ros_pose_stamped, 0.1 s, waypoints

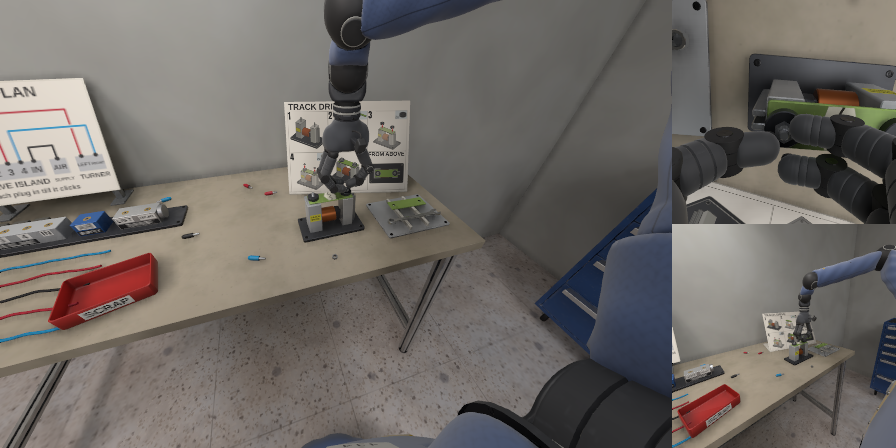R 643 -176 118, 0 0 -100, -8 100 0, 2, tips 0 -15 159, 15 13 161, -15 7 158. Base. Head -14 40. Camera 137 -25 433, 74 -18 -64, -24 -97 0
pose: {position: {x: 0.6425, y: -0.1759, z: 0.1177}, orientation: {x: -0.038, y: 0.999, z: 0.001, w: 0.000}}
gripper: {position: 0.0022}
thumb: {thumb_x: 0.0000, thumb_y: -0.0148, thumb_z: 0.1589}
index: {index_x: 0.0152, index_y: 0.0131, index_z: 0.1607}
middle: {middle_x: -0.0152, middle_y: 0.0068, middle_z: 0.1581}
base: {forward: 0.0000, left: 0.0000, turn_left: 0.000}
head: {pan: -0.246, tilt: 0.697}

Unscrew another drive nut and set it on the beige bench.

pose: {position: {x: 0.6406, y: -0.1718, z: 0.1174}, orientation: {x: -0.345, y: 0.939, z: 0.000, w: 0.001}}
gripper: {position: 0.0000}
thumb: {thumb_x: 0.0000, thumb_y: -0.0092, thumb_z: 0.1557}
index: {index_x: 0.0152, index_y: 0.0067, index_z: 0.1573}
middle: {middle_x: -0.0152, middle_y: 0.0069, middle_z: 0.1582}
base: {forward: 0.0004, left: -0.0004, turn_left: 0.000}
head: {pan: -0.236, tilt: 0.697}
